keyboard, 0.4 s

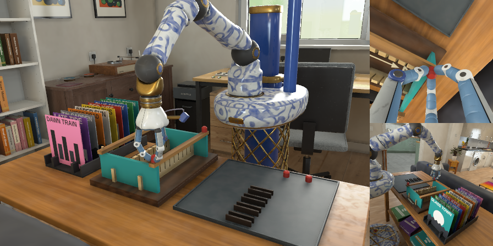R -100 362 851, 0 100 -1, -53 -1 -85, 13, tips 0 -14 145, 13 7 145, -14 8 145. Base. Camera 502, -1 30 95, 100 4 0

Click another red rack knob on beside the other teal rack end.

> f8 x13 thumb 0 1 -1 index -2 -2 -3 middle 1 0 -2
